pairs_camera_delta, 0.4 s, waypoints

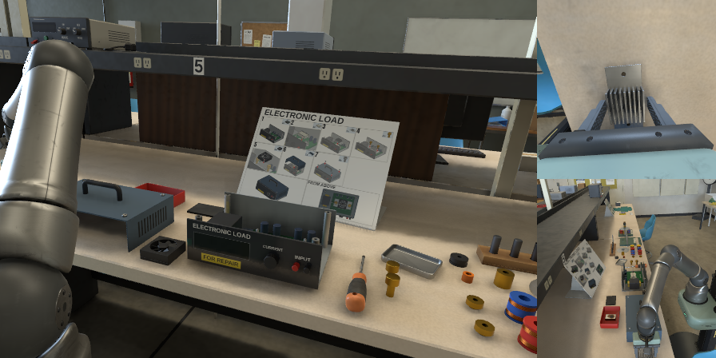R -607 59 917, -5 95 30, 31 -27 91, 72. Base. Camera 388, 6 -95 -30

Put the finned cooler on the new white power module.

position x=+0 y=+1 z=+0 rotation rx=+0.1 ry=-0.1 rz=+0.2 grip=-23 | base forward=+0 left=+0 turn_left=+0.0
